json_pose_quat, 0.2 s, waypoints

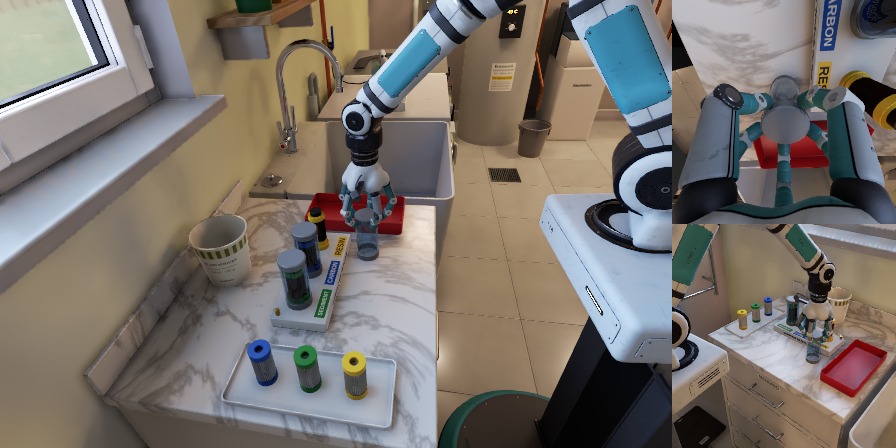R 517 -196 119, 0 0 -100, 45 -89 0, 55, tips 0 -35 145, 35 -10 146, 20 30 146, -21 28 146, -32 -11 146. Base. Camera 479 557 650, 12 -80 -59, -99 -9 -8
{"arm": {"position": [0.517, -0.196, 0.119], "rotation": [0.001, -0.973, -0.230, 0.000], "gripper": 0.055, "thumb": [0.000, -0.035, 0.145], "index": [0.035, -0.010, 0.146], "middle": [0.020, 0.030, 0.146], "ring": [-0.021, 0.028, 0.146], "little": [-0.032, -0.011, 0.146]}, "base": [0.000, 0.000, 0.000]}

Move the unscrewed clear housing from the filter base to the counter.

{"arm": {"position": [0.518, -0.196, 0.119], "rotation": [0.002, -0.973, -0.232, 0.000], "gripper": 0.059, "thumb": [0.000, -0.039, 0.145], "index": [0.038, -0.011, 0.146], "middle": [0.022, 0.033, 0.146], "ring": [-0.023, 0.031, 0.146], "little": [-0.035, -0.012, 0.146]}}
